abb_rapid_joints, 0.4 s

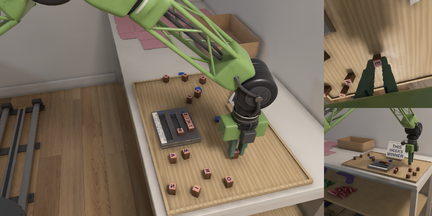R joints 11 54 76 0 50 -101, 1012 -179 36, 0 1 -100, 100 -1 0, 17. Torso joints 607. Camera 725 -653 651, 13 75 -65, 98 -17 -1
MoveAbsJ [10.7,54.0,75.6,0.4,50.4,-100.7], vmax, fine, tool0;
g_MoveTo 16.9;
Set_torso [607.2];

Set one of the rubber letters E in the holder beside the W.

MoveAbsJ [9.7,50.0,79.8,0.7,49.5,-71.5], vmax, fine, tool0;
g_MoveTo 11.0;
